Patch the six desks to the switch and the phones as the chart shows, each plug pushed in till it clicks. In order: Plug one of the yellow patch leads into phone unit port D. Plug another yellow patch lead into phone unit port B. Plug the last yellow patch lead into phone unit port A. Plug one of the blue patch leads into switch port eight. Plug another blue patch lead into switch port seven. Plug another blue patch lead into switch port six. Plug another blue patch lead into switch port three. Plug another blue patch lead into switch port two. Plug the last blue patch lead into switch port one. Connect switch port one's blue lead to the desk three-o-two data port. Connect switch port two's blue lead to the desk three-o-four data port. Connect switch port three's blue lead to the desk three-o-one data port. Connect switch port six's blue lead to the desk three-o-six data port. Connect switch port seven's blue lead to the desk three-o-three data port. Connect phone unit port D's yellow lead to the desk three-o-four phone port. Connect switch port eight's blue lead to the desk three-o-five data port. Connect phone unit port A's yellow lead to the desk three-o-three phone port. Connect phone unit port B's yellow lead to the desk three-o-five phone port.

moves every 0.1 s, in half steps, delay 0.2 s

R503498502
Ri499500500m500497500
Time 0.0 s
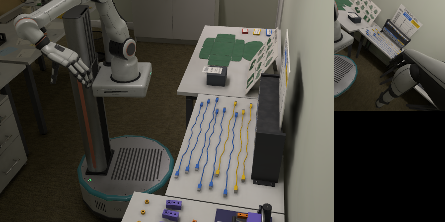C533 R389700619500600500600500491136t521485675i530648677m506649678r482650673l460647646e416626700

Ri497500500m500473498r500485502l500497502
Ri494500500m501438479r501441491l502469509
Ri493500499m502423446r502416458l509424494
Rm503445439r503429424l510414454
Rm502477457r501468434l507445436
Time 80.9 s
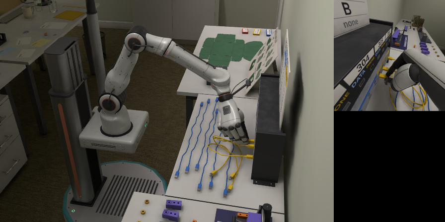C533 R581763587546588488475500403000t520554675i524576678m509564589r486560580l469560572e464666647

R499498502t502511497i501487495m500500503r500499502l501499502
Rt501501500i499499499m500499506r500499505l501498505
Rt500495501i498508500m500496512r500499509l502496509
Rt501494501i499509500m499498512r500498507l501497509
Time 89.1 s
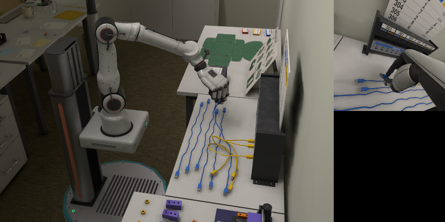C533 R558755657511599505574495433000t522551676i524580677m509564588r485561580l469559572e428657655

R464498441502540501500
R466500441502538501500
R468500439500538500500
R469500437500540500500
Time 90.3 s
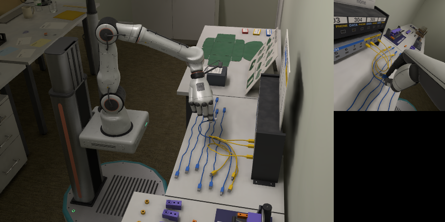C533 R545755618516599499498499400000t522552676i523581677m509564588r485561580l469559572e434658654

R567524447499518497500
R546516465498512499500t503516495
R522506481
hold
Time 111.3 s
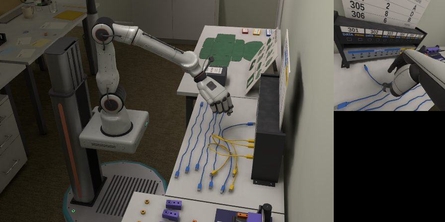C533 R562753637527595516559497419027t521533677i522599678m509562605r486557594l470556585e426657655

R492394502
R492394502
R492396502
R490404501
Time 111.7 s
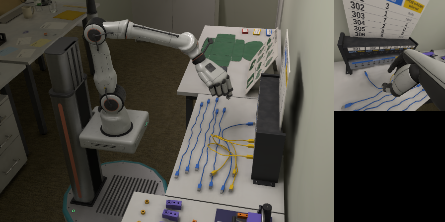C533 R560730638527595516559497419027t521533677i522600678m509562605r486557594l470556585e418658655

R493422500
R496450500
R498476499
hold
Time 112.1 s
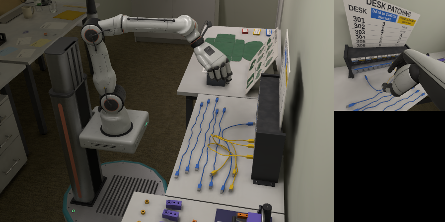C533 R558711638527595516559497419027t521533677i522600678m509562605r486557594l470556585e415658655

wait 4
R500500500
hold
hold
hold
B497496500
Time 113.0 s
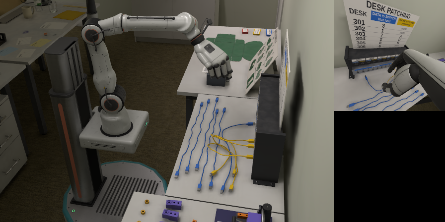C533 R558710638527595516559497419027t521533677i522600678m509562605r486557594l470556585e415658655

B489487499
B480476498
B472466497
B466459497
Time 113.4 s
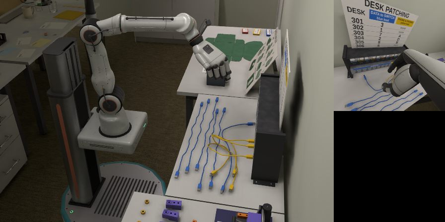C533 R555710635526595516559497419027t521533677i522600678m509562605r486557594l470556585e413658653

B463456497
B462455496
B465459496
B471466497
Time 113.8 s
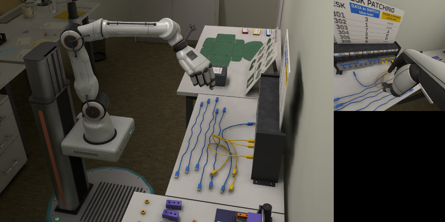C533 R536710619527595516558497419027t521533677i522600678m509562605r486557594l470556585e395658640

B478474498
B488485499
R503502502
hold
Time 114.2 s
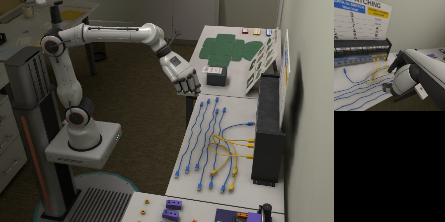C533 R521709607527595516557497418027t521533677i522600678m509562605r486557594l470556585e379658628

hold
hold
hold
R498502499
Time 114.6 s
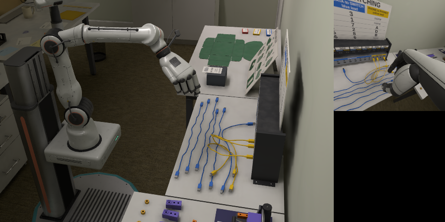C533 R521710607527595516557497418027t521533677i522600678m509562605r486557594l470556585e378658627

R498508499e500510500
R498520499e500522500
R498532499e500534500
R500544500e500540500
R500554500e500542500
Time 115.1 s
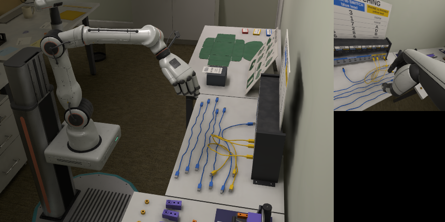C533 R521712607527595516557497418027t521533677i522600678m509562605r486557594l470556585e378660627

R498548499e500542500
R498542499e500542500
R498538499e500542500
R498540499e500542500
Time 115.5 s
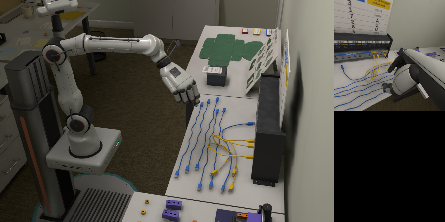C533 R521723607527595516557497418027t521533677i522600678m509562605r486557594l470556585e378669627

R498540499e500542500
R498540499e500542500
R498538499e500540500
R500538500e500540500
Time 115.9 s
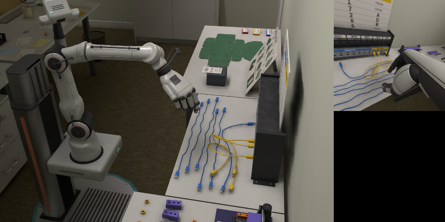C533 R521732607527595516557497418027t521533677i522600678m509562605r486557594l470556585e377678627

R500540500e500540500
R498540499e500542500
R498540499e500542500
R498536499e500542500
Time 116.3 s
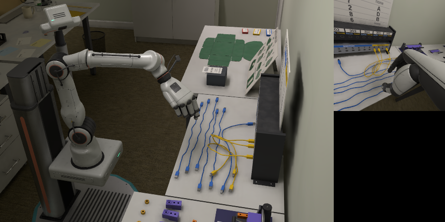C533 R521741607527595516557497418027t521533677i522600678m509562605r486557594l470556585e378687627

R500528500e500542500
R500512500e500526500
hold
R498498499
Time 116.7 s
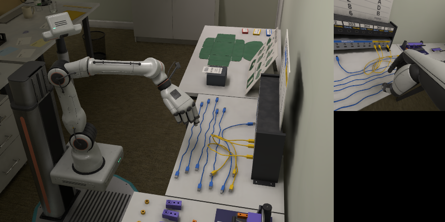C533 R521749607527595516557497418027t521533677i522600678m509562605r486557594l470556585e377696627

hold
hold
hold
R511500502497494498500
R523500505490486496500
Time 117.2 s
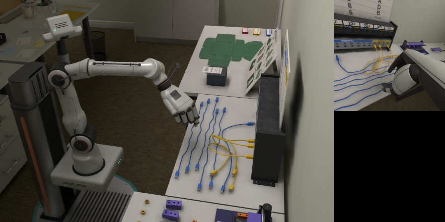C533 R521749607527595516557497418027t521533677i522600678m509562605r486557594l470556585e378697627

R535500508486480496500
R543498511483474494500
R549500512481470493500
R550500511479470492500
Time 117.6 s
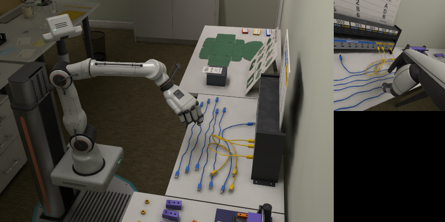C533 R525749608527595512564491424027t521533677i522600678m509562605r486557594l470556585e380697627

R549500512479470492500
R549498512479470492500
R549498512479470492500
R547500511480468490500
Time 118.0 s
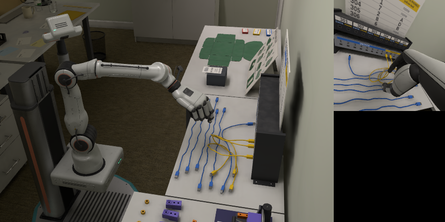C533 R537749610529596504579478443027t521533677i522600678m509562605r486557594l470556585e386697627

R544500513482468491500
R538500515482470491500
R534500517480470490500
R527502517480470490500
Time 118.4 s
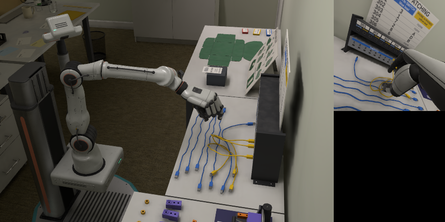C533 R547749613533594497589467467027t521533677i522600678m509562605r486557594l470556585e392697626

R520500520481470493500
R518502523481470493500
R516502524482470491500
R511502524484472492500
